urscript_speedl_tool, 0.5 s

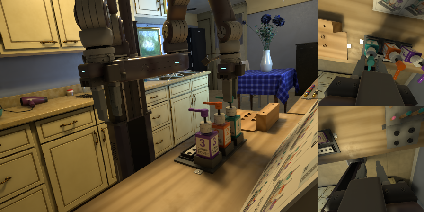R -134 118 485, 0 100 1, -68 1 -74, 30. L 239 168 729, -2 100 1, -68 0 -73, 34. Base. Camera 347, -3 23 97, 99 11 0

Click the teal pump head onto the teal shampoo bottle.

speedl(in_tool([0.000, 0.000, 0.000, 0.00, 0.00, 0.00]), a=5) # right
rq_move(173) # right
speedl(in_tool([-0.027, -0.104, -0.126, -0.01, 0.03, 0.00]), a=5) # left
rq_move(119) # left
set_base([0.000, 0.000, 0.000])
